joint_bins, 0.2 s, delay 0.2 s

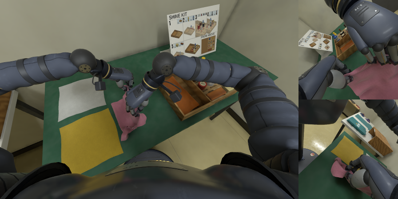R joints 74 29 -76 121 96 -68 -25, 321 30 118, -1 1 -100, -40 91 1, 0, tips 15 52 119, 24 58 125, 3 58 125, -13 51 122, -27 54 109. L joints 88 52 -92 122 84 -49 5, 444 82 116, 1 -3 -100, -40 91 -3, 0, tips 16 -41 124, 22 -51 126, 4 -46 125, -12 -47 122, -28 -49 110. Torso joints 628. Base. Head -3 57. Camera 120 -3 526, 54 -3 -84, -5 -100 0

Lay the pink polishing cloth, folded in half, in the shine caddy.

124 139 122 127 127 131 113 0 128 128 128 128 128 128 128 128 128 128 128 128 128 128 128 120 115 125 118 116 135 134 0 128 128 128 128 128 128 128 128 128 128 128 128 128 128 128 129 128 128 128 128 128
